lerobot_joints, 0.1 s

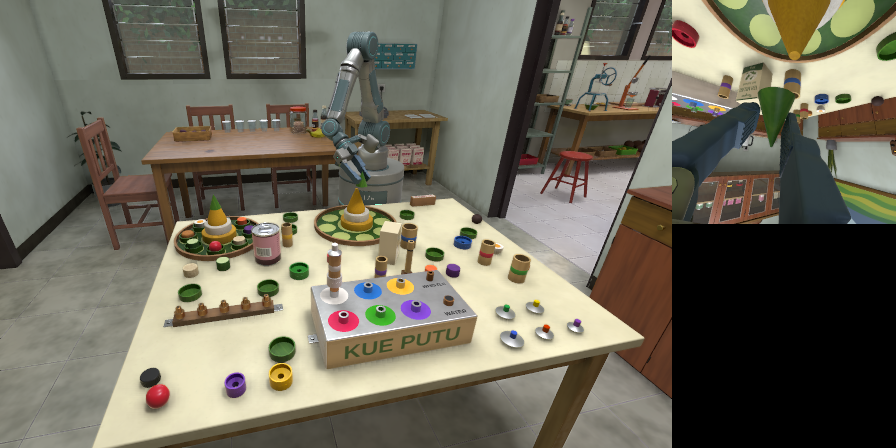R joints 34 15 136 78 52 -133, 468 -61 235, 55 56 -62, -62 77 14, 31. Torso joints 269. Base. Camera 1794 -158 694, -89 -1 -45, -2 100 1
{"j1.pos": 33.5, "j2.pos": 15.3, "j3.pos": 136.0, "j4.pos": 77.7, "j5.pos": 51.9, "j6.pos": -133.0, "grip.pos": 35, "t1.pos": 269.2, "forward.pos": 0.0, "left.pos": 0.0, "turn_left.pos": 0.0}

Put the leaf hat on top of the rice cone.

{"j1.pos": 39.3, "j2.pos": 15.3, "j3.pos": 136.9, "j4.pos": 71.6, "j5.pos": 55.2, "j6.pos": -134.5, "grip.pos": 34, "t1.pos": 269.2, "forward.pos": 0.1, "left.pos": -0.2, "turn_left.pos": 0.0}
